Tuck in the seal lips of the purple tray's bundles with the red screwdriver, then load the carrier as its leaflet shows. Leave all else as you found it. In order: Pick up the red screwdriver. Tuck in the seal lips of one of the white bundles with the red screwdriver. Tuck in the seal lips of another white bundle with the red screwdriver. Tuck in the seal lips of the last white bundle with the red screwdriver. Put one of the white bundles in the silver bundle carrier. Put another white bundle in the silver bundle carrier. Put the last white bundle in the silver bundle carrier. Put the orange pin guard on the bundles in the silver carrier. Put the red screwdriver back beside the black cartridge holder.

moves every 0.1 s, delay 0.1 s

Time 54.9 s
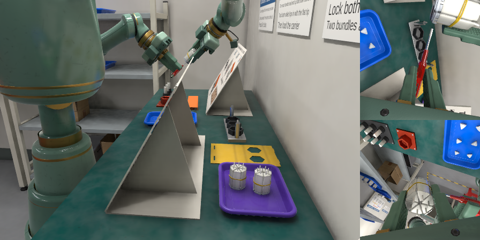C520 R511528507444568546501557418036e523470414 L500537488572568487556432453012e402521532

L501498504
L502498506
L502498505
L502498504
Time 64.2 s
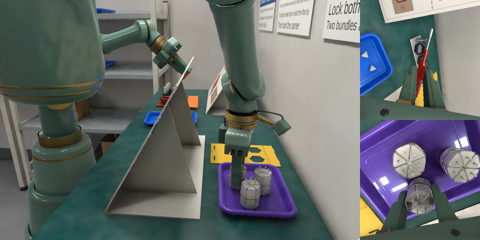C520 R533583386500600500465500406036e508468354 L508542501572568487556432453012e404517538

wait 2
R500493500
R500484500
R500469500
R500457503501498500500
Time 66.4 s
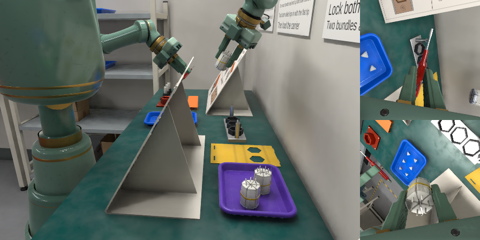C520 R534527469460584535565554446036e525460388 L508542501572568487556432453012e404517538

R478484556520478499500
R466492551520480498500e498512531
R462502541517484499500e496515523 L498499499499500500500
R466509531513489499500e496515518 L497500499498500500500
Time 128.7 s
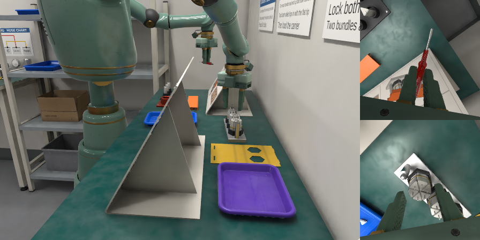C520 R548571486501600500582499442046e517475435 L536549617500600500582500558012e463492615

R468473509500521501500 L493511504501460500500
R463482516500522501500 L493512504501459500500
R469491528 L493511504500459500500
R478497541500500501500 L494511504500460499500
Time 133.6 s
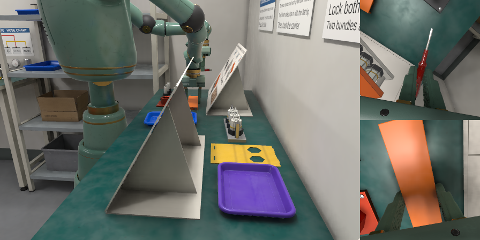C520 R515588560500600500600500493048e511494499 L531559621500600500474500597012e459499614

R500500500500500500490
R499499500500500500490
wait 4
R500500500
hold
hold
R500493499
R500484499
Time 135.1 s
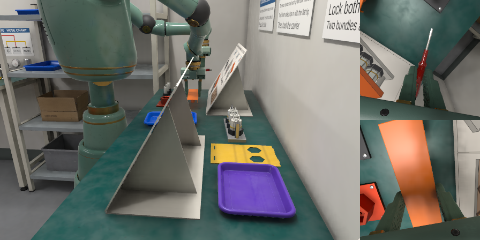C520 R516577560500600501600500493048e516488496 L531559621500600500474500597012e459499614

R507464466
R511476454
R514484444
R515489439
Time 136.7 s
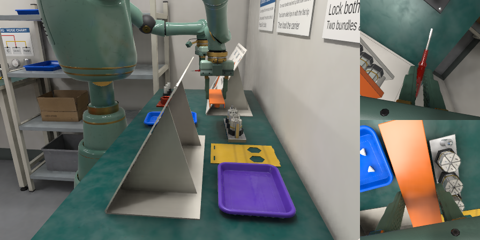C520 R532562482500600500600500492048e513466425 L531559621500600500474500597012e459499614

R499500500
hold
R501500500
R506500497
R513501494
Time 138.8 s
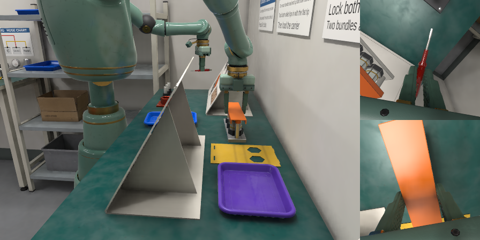C520 R547573474500600500600500492048e515471429 L530559621500600500475500597012e459499614

R500512500
R500513500
R500513499
hold
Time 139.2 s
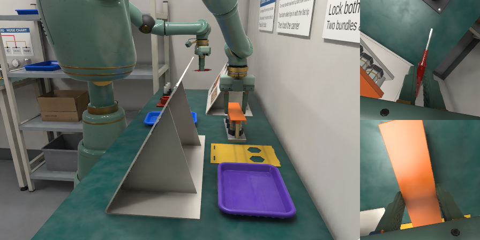C520 R547573474500600500600500492048e515471430 L530559621500600500475500597012e459499614

hold
R500511500
R500508500
R500505500
R500502500
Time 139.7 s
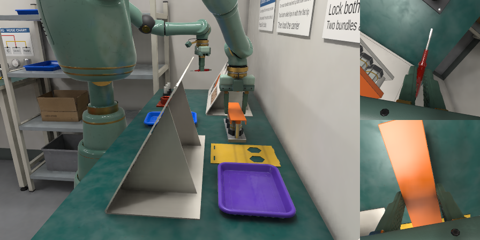C520 R547573474500600500600500492048e515471429 L530559621500600500475500597012e459499614

R500500500
R500498500
R500497500
hold
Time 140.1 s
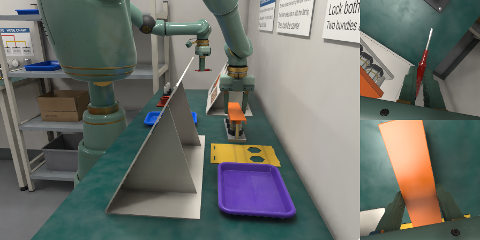C520 R547573474500600500600500492048e515471429 L531559621500600500474500597012e459499614

hold
hold
L497501497500496500500
R500499500500500500518 L494502494500489500500
L488503488501480500500
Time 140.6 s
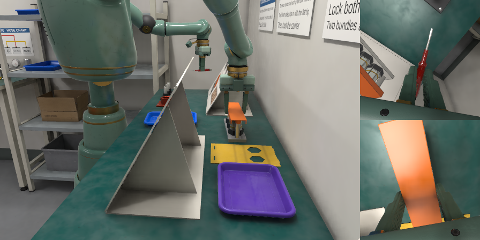C520 R548573473500600500600500492048e515471429 L530560620500600500472500596012e458499614

L484504483501471500500
R498496500 L481507479500464500500e481520496
R499491500 L480509478500461500500
R500484500 L482518481500466500500
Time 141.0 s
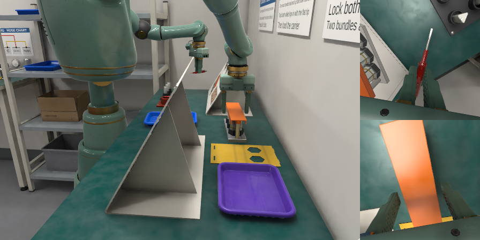C520 R547572474500600500600500492066e515470429 L524561614500600501437500578012e452507613

R500480500 L486527486500474500500
R499482500 L492537491500484500500
R499487500 L497542496500493500500
R500494500 L499538499
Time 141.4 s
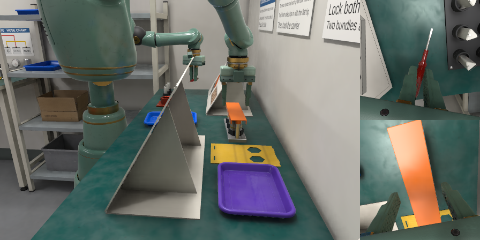C520 R547565474500600500600500492066e514467426 L518573608499600501412499547012e447513609

L500530501
L500520500
L500512500
L500507500
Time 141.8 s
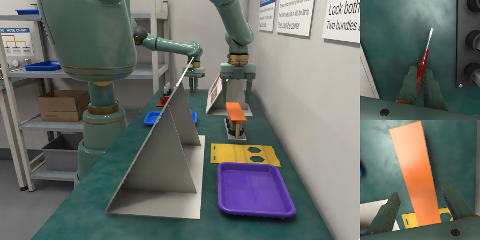C520 R548563474500600500600500492066e514466426 L518586607499600500411499546012e449512606

L500504500500500499522
hold
L499500500500500500500
hold
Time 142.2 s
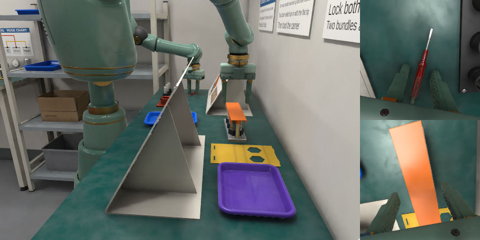C520 R547563474500600500600500492066e514466426 L518588607500600501411500546034e449512605

L500500500
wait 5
L500499501
hold
hold
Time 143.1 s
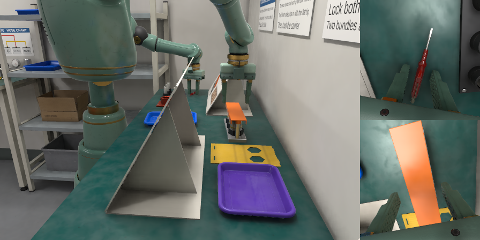C520 R547563474500600500600500492066e514466426 L519588607500600500411500546034e449512605

L499500500
hold
R499499500 L499499500
R497495501e501495500 L500495500
R493490502 L500488500
R487482505 L500477500
R482475507 L499467500
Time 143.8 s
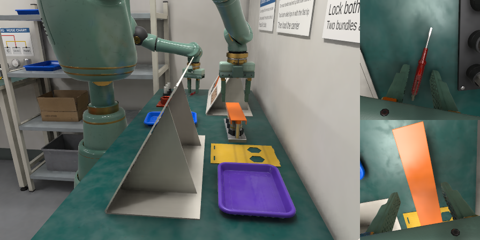C520 R546561474500600500600500492066e514464425 L519586607500600501411500546034e448512606

R480472508 L498457498
R480473508 L495449496e493502507
R485479506 L490447491e493503505
R491487504 L485450487
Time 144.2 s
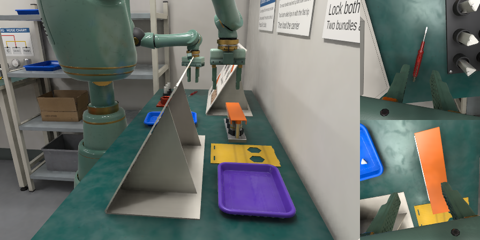C520 R538550477500600500600500492066e511460421 L518569607501600500411500546034e445514609

R495494502 L483458486
L485467486e496501502
L489478489e498497509
L492487494e499495510
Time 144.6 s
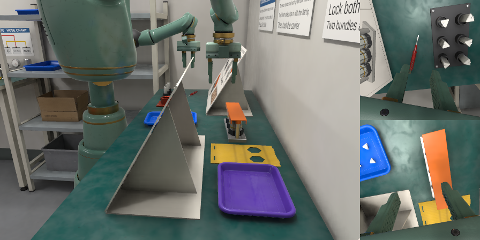C520 R536547478500600500600500492066e510459419 L511550601501600501411501546034e441516609

L496494497e500497506
L498498499
hold
hold
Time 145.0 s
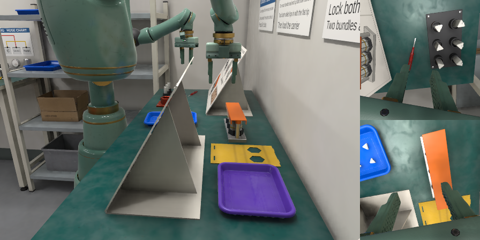C520 R536547478500600500600500492066e510459420 L509547599500600501411500546034e441515612

R500499500
hold
hold
hold
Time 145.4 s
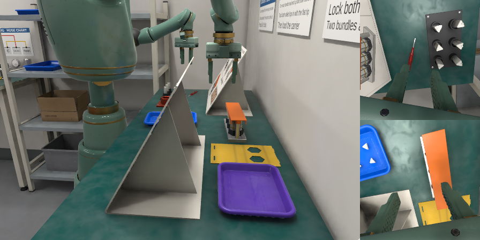C520 R536547478500600500600500492066e510459420 L509547599500600501411500546034e441515612

hold
hold
hold
hold
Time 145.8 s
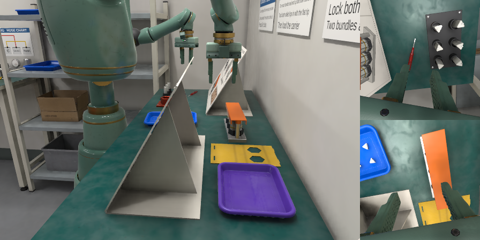C520 R536547478500600500600500492066e510459420 L509547599500600500411500546034e441515612

done
